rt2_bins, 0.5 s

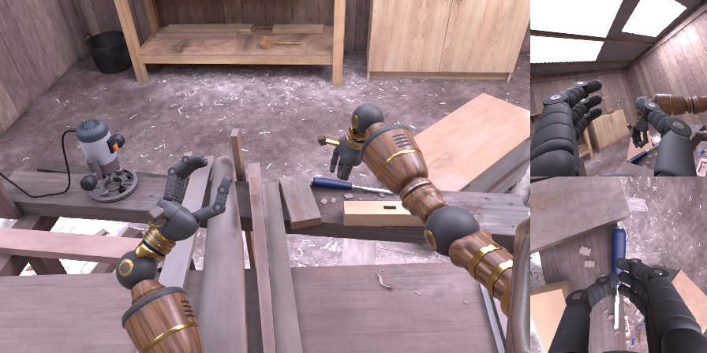R 802 -457 879, 36 0 -93, 69 -67 27, 0, tips 0 -8 144, 23 5 146, 0 7 147, -23 5 146. L 727 -33 1156, 8 -85 52, -89 -30 -35, 50, tips 0 35 145, 23 -32 146, 0 -32 146, -23 -32 146. Camera 100 237 1711, 64 -40 -65, -58 -81 -8

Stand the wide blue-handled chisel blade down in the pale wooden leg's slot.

0 129 121 122 163 103 127 169 128 113 128 128 143 128 128 143 128 128 143 128 128 126 128 128 128 127 154 128 128 128 128 128 128 128 128 128 128 128 128
